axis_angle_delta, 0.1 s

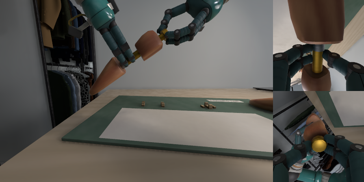R 488 -83 251, 1 81 -59, -54 -49 -68, 20, tips 0 -20 145, 12 18 146, -12 17 147. L 495 27 185, 44 -47 -76, 90 20 39, 13, tips 0 14 145, 12 -16 145, -12 -16 145. Base. Head 0 10. Camera 184 0 144, 98 0 -18, 0 -100 0

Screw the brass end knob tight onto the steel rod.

right position: 0.1 0.0 -0.1; rotation: 0.05 0.83 -0.56 26.8; gripper: 0.5; thumb: 0.0 1.4 -0.5; index: 0.0 -1.2 -0.4; middle: 0.0 -1.2 -0.4
left position: 0.0 0.0 0.2; rotation: -0.87 -0.45 0.22 0.2; gripper: 0.0; thumb: 0.0 -3.2 -1.9; index: 0.0 2.3 -1.0; middle: 0.0 3.0 -1.8
base: 0.0 0.0 0.0
head: -0.1 0.0
